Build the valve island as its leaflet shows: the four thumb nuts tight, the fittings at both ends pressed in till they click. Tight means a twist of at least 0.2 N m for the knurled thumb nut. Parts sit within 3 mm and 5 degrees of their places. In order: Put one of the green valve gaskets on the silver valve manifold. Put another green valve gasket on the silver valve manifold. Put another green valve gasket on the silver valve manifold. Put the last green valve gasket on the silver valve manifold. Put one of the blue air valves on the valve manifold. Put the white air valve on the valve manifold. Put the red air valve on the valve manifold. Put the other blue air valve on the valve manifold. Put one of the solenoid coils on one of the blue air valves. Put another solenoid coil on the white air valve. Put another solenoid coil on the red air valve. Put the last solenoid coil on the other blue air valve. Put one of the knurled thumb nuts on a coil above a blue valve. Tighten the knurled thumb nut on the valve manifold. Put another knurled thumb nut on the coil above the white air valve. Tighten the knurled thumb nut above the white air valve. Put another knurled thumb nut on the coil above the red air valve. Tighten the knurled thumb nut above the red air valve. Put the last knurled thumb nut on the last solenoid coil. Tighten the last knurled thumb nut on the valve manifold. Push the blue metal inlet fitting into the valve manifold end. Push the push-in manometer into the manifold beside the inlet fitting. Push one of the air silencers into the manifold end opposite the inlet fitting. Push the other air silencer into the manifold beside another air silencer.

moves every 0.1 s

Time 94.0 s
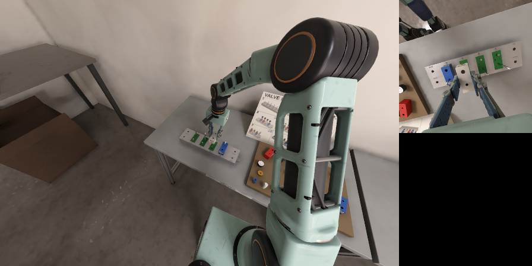C550 R521646369500600499412500548031e542521304 E524550

R500503500
R500501500
hold
hold
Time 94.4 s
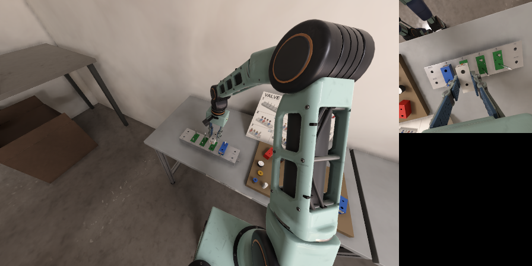C550 R521647369500600499412500548031e542522304 E524550

R500508500
R500516500
R500522500
R500524500
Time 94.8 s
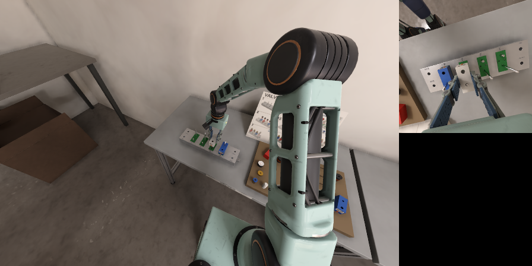C550 R521655369500600499412501548031e542524307 E524550

R500519500
R499514500
R500511499
R500510499
